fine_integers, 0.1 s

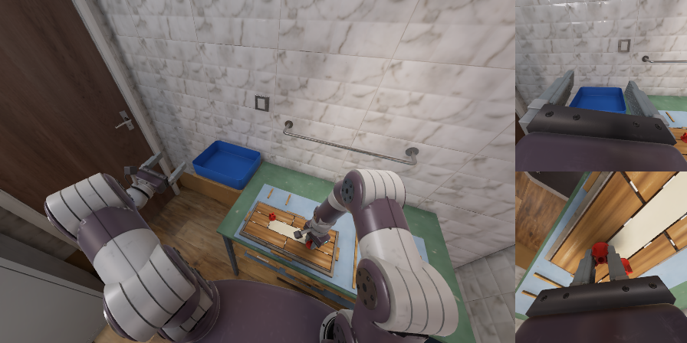R 380 -152 79, 0 0 -100, 78 63 0, 26. L 443 431 400, 98 -16 7, -14 -97 -21, 94. Base. Camera 23 17 826, 70 14 -70, 19 -98 0
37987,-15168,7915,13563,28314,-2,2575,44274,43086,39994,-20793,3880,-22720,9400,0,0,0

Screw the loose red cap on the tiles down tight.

37979,-15122,7848,19800,24368,-28,1586,44267,43075,40004,-20791,3889,-22715,9400,-8,-12,-1
